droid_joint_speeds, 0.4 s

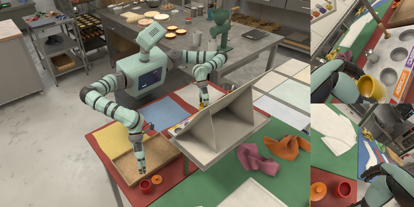R joints 121 80 -107 82 -119 73 -139, 652 -411 989, 0 0 -100, 87 -50 0, 66, tips 13 1 105, 18 79 105, 4 79 105. L joints 87 66 -56 125 94 -95 89, 504 118 944, -1 1 -100, -94 34 1, 43, tips 12 -8 104, 20 -64 106, 5 -64 105. Torso joints 154. Base. Camera 1230 -691 1828, -66 43 -62, 59 80 -7

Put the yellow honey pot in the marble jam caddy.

[0.00, 0.00, 0.00, 0.00, 0.00, 0.00, 0.00, 0.18, 0.000, 0.000, 0.000, 0.000, 0.000, 0.000, 0.000, 0.000, 0.000, 0.25, -0.58, -0.19, -0.23, -0.08, -0.13, 0.18, 0.65, 0.000, 0.000, 0.000, 0.000, 0.000, 0.000, 0.000, 0.000, 0.000, 0.000, 0.000, 0.000, 0.000]
